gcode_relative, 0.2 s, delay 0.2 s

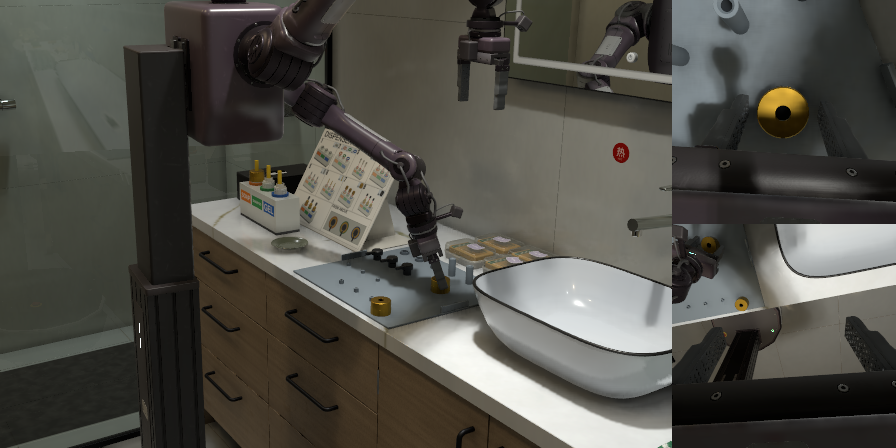R 460 -320 498, 0 0 -100, 0 -100 0, 110. L 528 -101 37, 31 -14 -94, -43 -90 -1, 63. Base. Camera -519 -1685 746, 42 86 -29, 90 -44 0

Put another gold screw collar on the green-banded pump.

T1 G91 G1 X-0.2 Y0.3 Z0.2
T2 G91 G1 X-0.1 Y0.8 Z-0.6 A0.0 B0.0 C0.0 S40.0
